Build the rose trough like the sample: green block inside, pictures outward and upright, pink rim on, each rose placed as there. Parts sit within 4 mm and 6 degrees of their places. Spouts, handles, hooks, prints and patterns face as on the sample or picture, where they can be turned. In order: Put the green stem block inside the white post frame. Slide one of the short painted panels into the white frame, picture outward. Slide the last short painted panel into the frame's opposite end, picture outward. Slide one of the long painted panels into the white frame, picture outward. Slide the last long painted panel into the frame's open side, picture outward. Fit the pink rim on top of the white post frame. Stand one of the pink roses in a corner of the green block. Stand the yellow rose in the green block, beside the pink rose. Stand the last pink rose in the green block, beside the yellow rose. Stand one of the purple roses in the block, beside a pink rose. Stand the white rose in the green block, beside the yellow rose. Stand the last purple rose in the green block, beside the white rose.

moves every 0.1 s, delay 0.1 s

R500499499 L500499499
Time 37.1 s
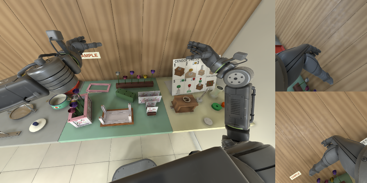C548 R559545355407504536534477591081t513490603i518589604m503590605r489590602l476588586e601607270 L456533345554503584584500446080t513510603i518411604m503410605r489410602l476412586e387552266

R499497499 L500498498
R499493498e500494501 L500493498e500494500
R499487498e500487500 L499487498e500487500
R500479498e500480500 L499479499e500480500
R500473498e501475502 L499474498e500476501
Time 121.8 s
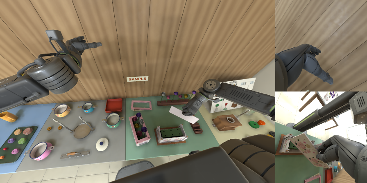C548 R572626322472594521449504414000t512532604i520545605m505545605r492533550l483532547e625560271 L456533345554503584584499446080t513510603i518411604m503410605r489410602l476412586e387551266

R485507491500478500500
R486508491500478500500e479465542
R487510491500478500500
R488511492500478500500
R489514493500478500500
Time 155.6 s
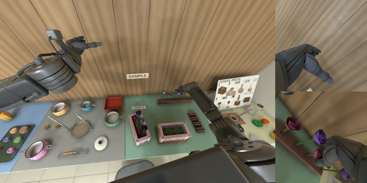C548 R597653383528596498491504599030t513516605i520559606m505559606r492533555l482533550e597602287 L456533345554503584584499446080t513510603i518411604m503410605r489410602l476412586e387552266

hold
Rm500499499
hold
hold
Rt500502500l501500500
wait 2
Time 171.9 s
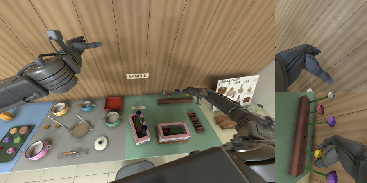C548 R610653384535583544423499563038t513514604i520565605m505565605r492534555l483533550e612585283 L456533345554503584584499446080t513510603i518411604m503410605r489410602l476412586e387552266

Rt499504500i500495500m500495500
Rt500504500i500495500m501495500
Rt500499500i500495500m501500500
Rt500502500i500499500m500499500
Ri500501500l500500499
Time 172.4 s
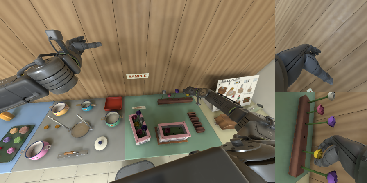C548 R610653384535583544423499563030t513516605i520559605m506560605r492534555l483533550e612585283 L456533345554503584584499446080t513510603i518411604m503410605r489410602l476412586e387552266

Rr500500499
hold
hold
hold
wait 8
R499490498
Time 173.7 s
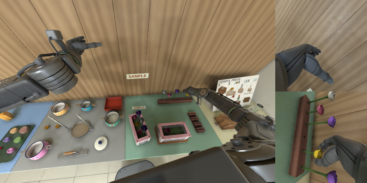C548 R610653384535583544423499563031t513517605i520560606m505560606r492534554l482533549e612585283 L456533345554503584584499446080t513510603i518411604m503410605r489410602l476412586e387552266

R499479498
R499463498
R498452495500498500500
R494447487500492500500
R488449477500485500500
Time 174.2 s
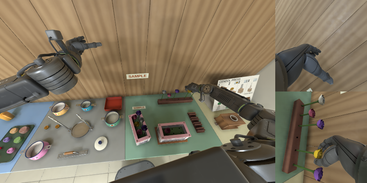C548 R610640383534583544422499562030t513517605i520560606m505560606r492534554l482533549e617577282 L456533345554503584584500446080t513510603i518411604m503410605r489410602l476412586e387552266

R483455469500480500500
R480462465500478499500
R477468464501477499500
R476473462501476500500
R478477460501477500500e502461486
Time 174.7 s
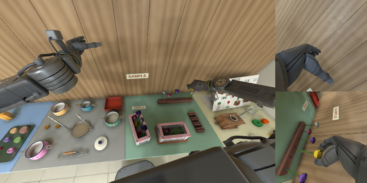C548 R601622370521582553407500536030t513517605i520560606m505560606r492534554l482533549e624552276 L455533345554503584584500446080t513510603i518411604m503410605r489410602l476412586e387552266

R478479458501477500500e504476478
R478482457501477500500e504484477
R477484456500477500500e504488476
R476487456500477500500e503491478
R475488457500476500500e503495478
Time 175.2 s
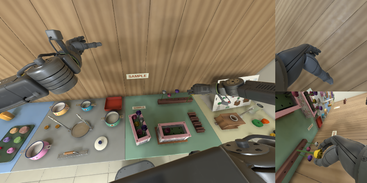C548 R591614351502581558400501502030t513517605i520560606m505560606r492534554l482533549e625539267 L456533345554503584584500446080t513510603i518411604m503410605r489410602l476412586e387552266

R475491457501476500500e503498478
R475492457501476500500e503501479
R474495456501476501500e503504481
R474497456500476501500e503507482
R474500456500477500500e502508485
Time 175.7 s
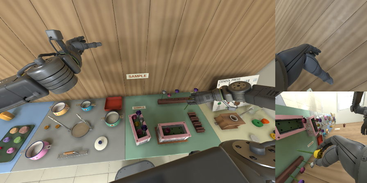C548 R579611330479581555407501463030t513517605i520560606m505560606r492534554l482533549e627538255 L456533345554503584584500446080t513510603i518411604m503410605r489410602l476412586e387552266

R475503457501477500500e501507490
R475507458501476500500
R475511459501476501500
R476518461501477501500
R478525464500480501500
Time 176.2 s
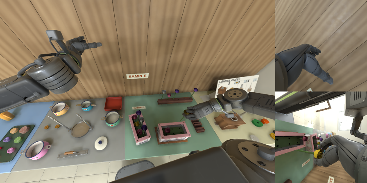C548 R569614313462580547423502436030t513517605i520560606m505560606r492534554l482533549e627539252 L455533345554503584584499446080t513510603i518411604m503410605r489410602l476412586e387552267

R483530472500485500500
R489532481500490500500
R494527490
R498520495
R499511498
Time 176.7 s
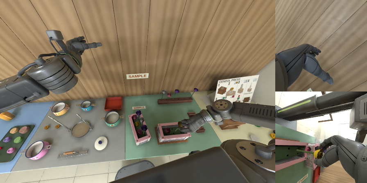C548 R563627303454579540436501423030t513517605i520560606m505560606r492534554l482533549e628544258 L455533345554504584584499446080t513510603i518411604m503410605r489410602l476412586e387552266

hold
hold
hold
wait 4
R500506499500500499500
R501513499
